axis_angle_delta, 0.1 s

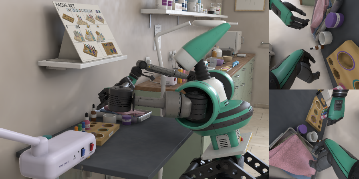R 615 -261 892, 34 -28 -90, 25 95 -20, 26, tips 15 26 124, 21 68 125, 4 67 125, -13 67 122, -27 70 109. L 651 -17 895, 68 34 -64, -44 90 1, 20, tips 15 -22 124, 16 -71 126, 6 -43 74, -10 -40 66, -21 -39 60. Base. Camera -240 1652 1343, 38 -91 -18, -92 -39 2

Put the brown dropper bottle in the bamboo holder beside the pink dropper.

right position: 0.0 0.0 0.0; thumb: 0.0 0.0 0.0; index: 0.0 0.0 0.0; middle: 0.0 0.0 0.0; ring: 0.0 0.0 0.0; little: 0.0 0.0 0.0
left position: 0.9 -2.7 -0.1; rotation: 0.01 0.00 -1.00 3.9; gripper: 2.1; thumb: 0.0 0.0 0.0; index: 0.0 0.0 0.0; middle: 0.0 -0.1 0.0; ring: 0.0 0.0 0.0; little: -0.1 0.0 0.0
base: 0.0 0.0 0.0
